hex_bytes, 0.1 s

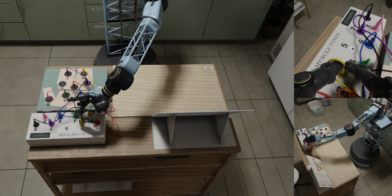R -245 1057 672, -66 68 -31, -46 -4 89, 1, tips 0 -12 176, 30 105 172, 0 12 179, -30 95 176. Base. Camera 1970, 5 80 60, 100 -6 0

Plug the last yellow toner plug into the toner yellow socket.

7ED7FF80F7F6803809FF8800800800800800800800800800800800800800800800
